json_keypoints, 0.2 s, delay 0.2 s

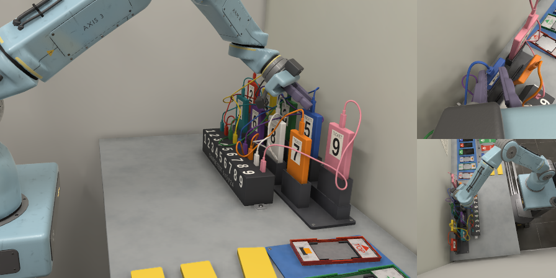R 728 92 1005, 57 -57 -59, -71 -71 -1, 20. Base. Camera 254 -732 1212, 27 91 -31, 96 -27 3
{"arm": {"points": [659.3, 160.7, 1075.7, 742.5, 106.5, 1005.3, 713.8, 78.0, 1005.0]}, "base": [0.0, 0.0, 0.000]}

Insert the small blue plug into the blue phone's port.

{"arm": {"points": [644.9, 174.6, 1098.1, 724.7, 123.4, 1022.0, 696.1, 94.9, 1021.8]}}
